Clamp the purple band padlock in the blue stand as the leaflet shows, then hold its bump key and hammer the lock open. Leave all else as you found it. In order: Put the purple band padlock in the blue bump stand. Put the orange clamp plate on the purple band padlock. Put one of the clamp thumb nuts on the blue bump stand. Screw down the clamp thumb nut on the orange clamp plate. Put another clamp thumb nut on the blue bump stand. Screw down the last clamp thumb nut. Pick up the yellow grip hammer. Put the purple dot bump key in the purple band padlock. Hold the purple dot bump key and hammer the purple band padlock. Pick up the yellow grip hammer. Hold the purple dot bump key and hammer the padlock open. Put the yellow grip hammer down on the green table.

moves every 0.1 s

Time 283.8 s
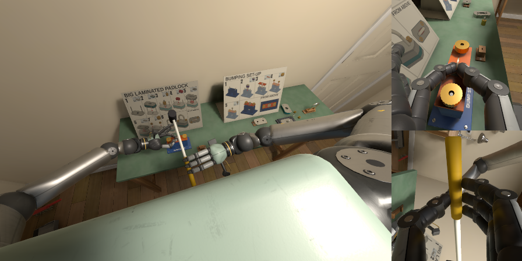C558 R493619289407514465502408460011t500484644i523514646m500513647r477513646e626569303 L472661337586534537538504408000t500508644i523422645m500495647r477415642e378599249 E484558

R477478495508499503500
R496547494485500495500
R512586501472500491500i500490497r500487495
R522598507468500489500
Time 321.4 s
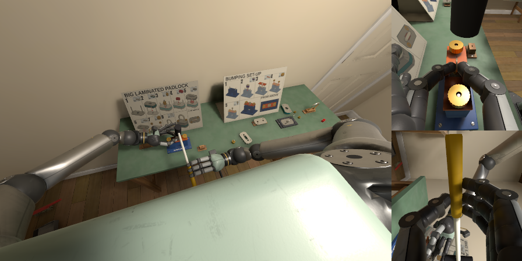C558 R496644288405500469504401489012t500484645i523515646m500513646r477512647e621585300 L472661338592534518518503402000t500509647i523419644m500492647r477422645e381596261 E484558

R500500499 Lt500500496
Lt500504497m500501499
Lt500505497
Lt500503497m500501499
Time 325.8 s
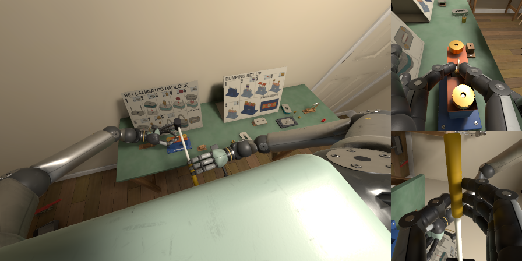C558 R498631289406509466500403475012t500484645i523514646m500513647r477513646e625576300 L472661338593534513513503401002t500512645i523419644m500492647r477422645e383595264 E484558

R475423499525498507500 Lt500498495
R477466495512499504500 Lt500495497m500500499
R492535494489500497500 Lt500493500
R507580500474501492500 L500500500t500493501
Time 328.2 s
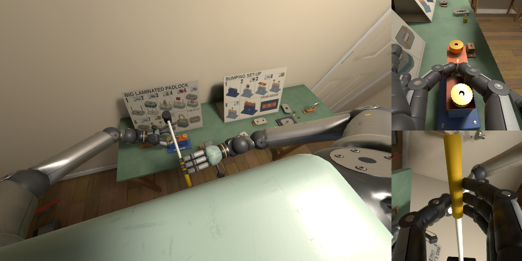C558 R491629288407508465502404472011t500485644i523515646m500514647r477514647e624575304 L472661338593534514514503401000t500510645i523419644m500492646r477422645e383595264 E484558

R519596507468500490500
R522594510470500490500
R522531506491500496500e497506499
R522449500517501504500t500522490i500493497r500482493e531455492
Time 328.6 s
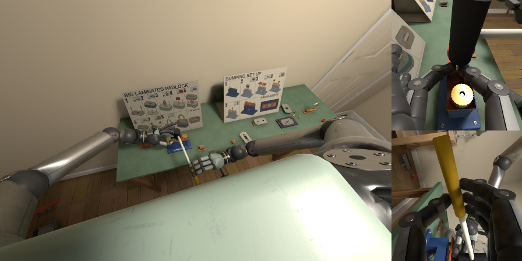C558 R500652291407507463494400496011t500485644i523513646m500514647r477515648e617588303 L472661338593534514514503401001t500510645i523419644m500492646r477422645e383595263 E484558

R521413496528501508500
R502459493513500504500i500487495r500489496
R482520493493499498500
R480533497489500497500
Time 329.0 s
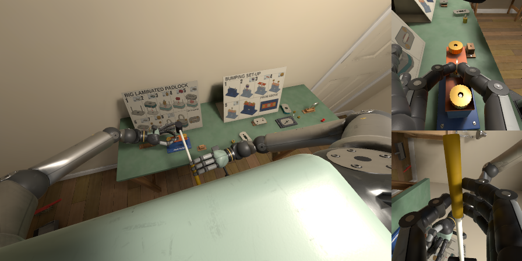C558 R499642289407508464497401486011t500485645i523514646m500514647r477514647e623578302 L471661339593534515514504401000t500509645i523419644m500492646r477422645e382595264 E484558

R490514500 Lm500501501
hold
hold
hold
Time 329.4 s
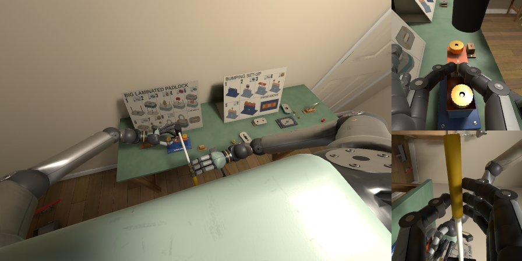C558 R498644289407508464496401487011t500484645i523514646m500514647r477514647e622581303 L472661338593534514514504401000t500510645i523419644m500492647r477422645e383595264 E484558

R500499499 Lm500500499
Lt500502499i500482489m500497499r500483490
Lt500506500m500494500
Lt500507499i500484488m500494500
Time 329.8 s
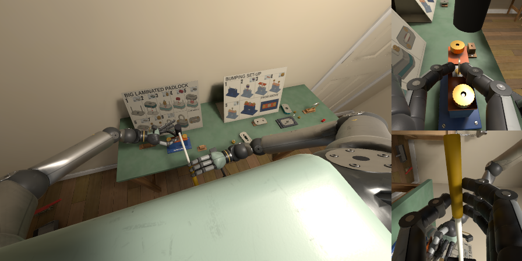C558 R498644289407508464496401488011t500484645i523514646m500514647r477514647e622581302 L472661339593534515514504401007t500514645i523404635m500489647r477408637e383595263 E484558

Lt500506499r500487490
Li500495495
Lt500500501
L501500496500495500500t500498500m500499500r500498498
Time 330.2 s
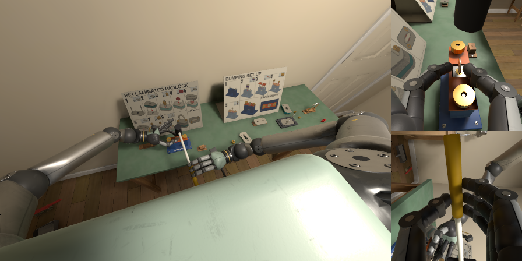C558 R498644289407508464496401488011t500484645i523514646m500514647r477514647e622581302 L472661339593534516515504401013t500518645i523398629m500486647r477398629e383595263 E484558

L502500493500485500500t500498500e489510470
L501499492500483500500
L500499495500489500500
hold
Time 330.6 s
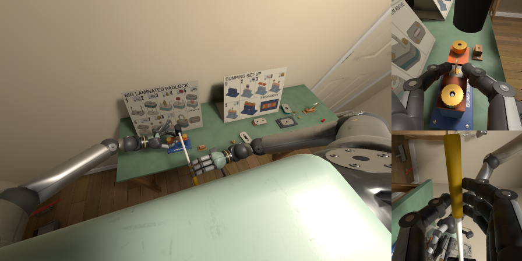C558 R498643289407508464496401487011t500484645i523514646m500514647r477514647e622581303 L472661337588534532533503406012t500516645i523398629m500486647r477398629e379598253 E484558

hold
Ri500488495r500488494
hold
hold
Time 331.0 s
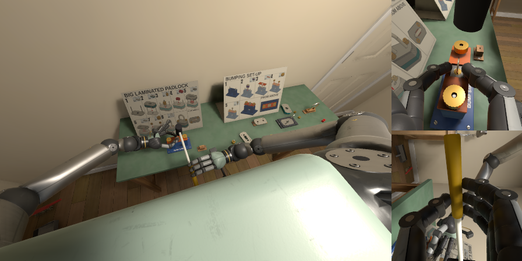C558 R498644289407508464496401488011t500484645i523514646m500514647r477513646e622581302 L472661337588534532533503406012t500516645i523398629m500486647r477398629e379599252 E484558

hold
L500500498
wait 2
Lm500501500
Lt500496500m500505500
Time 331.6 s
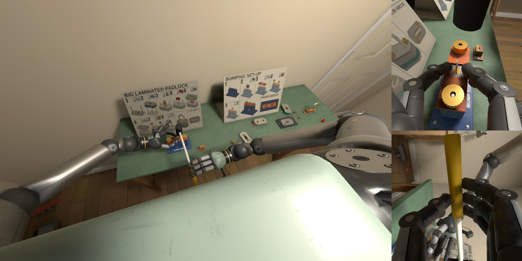C558 R498644289407508464496401488011t500484645i523514646m500514647r477513646e622581302 L472661337588534532533503406012t500516645i523398629m500486647r477398629e379599252 E484558

hold
Lt500496500m500505500
Lt500496500m500505500
Lt500496500m500505500
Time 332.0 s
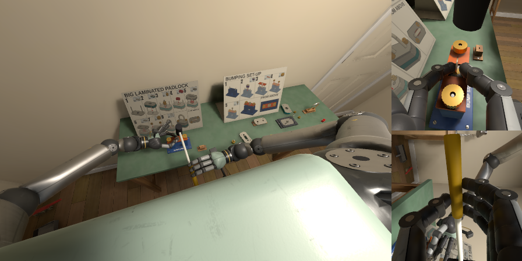C558 R498644289407508464496401488011t500484645i523514646m500514647r477513646e622581302 L472661337588534532533503406002t500512645i523398629m500492647r477398629e379599252 E484558

Lt500495500m500505500
Lt500495500m500500499
Lt500499500m500503499
Lt500493496i500501501m500515493r500502502
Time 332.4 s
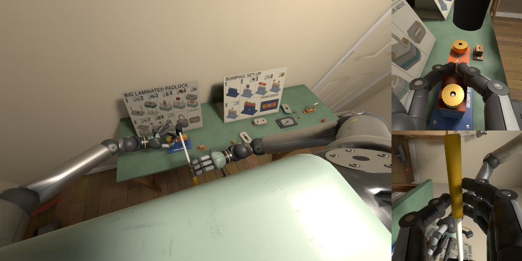C558 R498644289407508464496401487011t500484645i523514646m500514647r477513646e622581302 L472661337588534532533503406000t500509645i523398629m500492647r477398629e379599252 E484558

Lt500486492i500503503m500527485r500506505
Lt500482490i500505504m500530481r500506505
Lt500488494i500506505m500522488r500506505
Lt500492496i500506505m500516492r500506505
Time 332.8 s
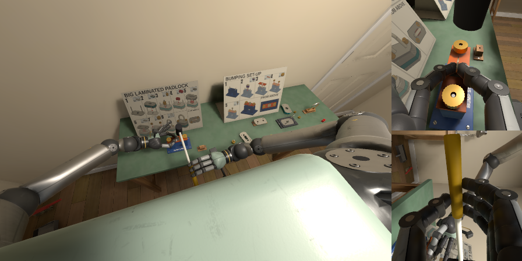C558 R498644289407508464496401488011t500484645i523514646m500514647r477513646e622581302 L472661337588534532533503406000t500508644i523403633m500495646r477404635e379599252 E484558

Li500506505r500507505
Li500507505r500507505
Li500507504r500507504
R499494499502500500500 L500499498500499500500i500507504r500506504
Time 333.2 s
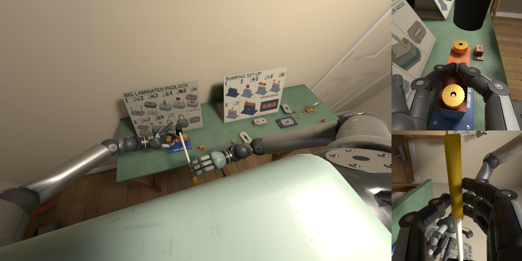C558 R498643289407508464496401487011t500484645i523514646m500514647r477513646e622581302 L472661337588534532533503406000t500509644i523411639m500495647r477413641e379599252 E484558

R498482498505500501500r500489496 L501499498500496500500i500507504r500505503
R498474497507500501500 L500499498500495500500i500507504r500505502
R499471497509500502500 Li500507504r500502501
R490456499515500505500 L500499499501504500500t500490495i500506503m500518491r500502501
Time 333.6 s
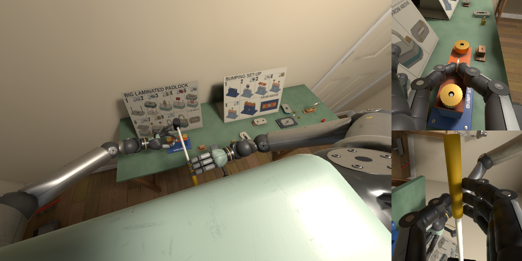C558 R497632289407510466498403476011t500484645i523514646m500514647r477514647e625576301 L472661337587534536537503407000t500509644i523419644m500494647r477417643e379600249 E484558

R473424501525500509500 L500499501501513500500t500488494m500521488r500503501
R470436498521500507500e498486509 L500499501500516500500t500489495i500503501m500520490
R486506493499500500500 L499499501t500492496m500516492r500503501
R504567495479500494500 L500499499500503500500r500502501
